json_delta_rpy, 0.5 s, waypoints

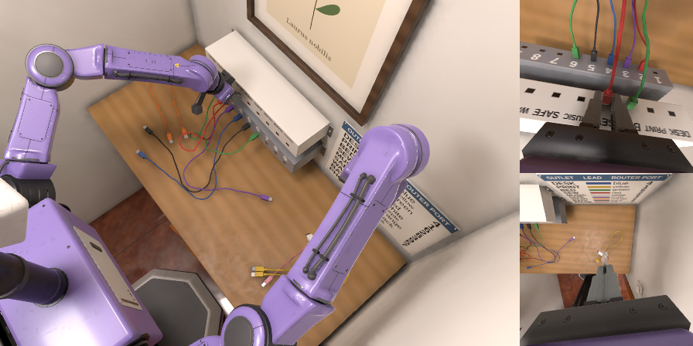R 596 -234 543, 4 1 -100, 19 -98 0, 4. L 667 281 248, 48 1 -88, -1 100 0, 21. Base. Camera 290 -302 1220, 26 31 -91, 78 -63 1

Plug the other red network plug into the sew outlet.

{"right": {"position": {"x": -1.3, "y": -0.1, "z": 0.7}, "grip": 0.00}, "left": {"position": {"x": -2.7, "y": 0.4, "z": -2.8}, "rotation": {"roll": 0.2, "pitch": -0.7, "yaw": 0.0}}}
